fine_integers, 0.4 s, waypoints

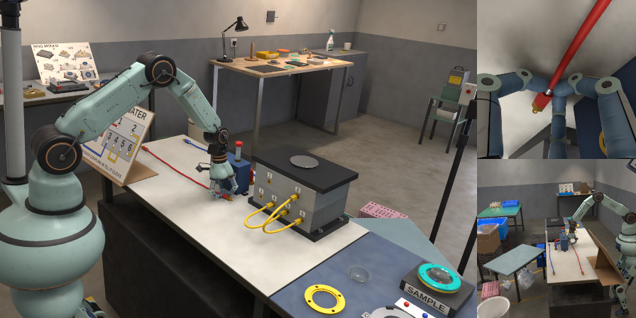R 550 -94 851, 9 -14 -99, 100 2 9, 5, tips 0 -18 131, 4 1 131, -4 6 132. Base. Camera -357 -1106 1612, 63 66 -40, 74 -67 7
55049,-9437,85072,20872,21197,-563,459,0,-1843,13145,449,142,13143,-445,635,13190,0,0,0

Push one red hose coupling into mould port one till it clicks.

55143,-9484,86341,20872,21206,-557,630,0,-431,12308,-1352,-781,11493,1247,-697,11522,12,-3,4
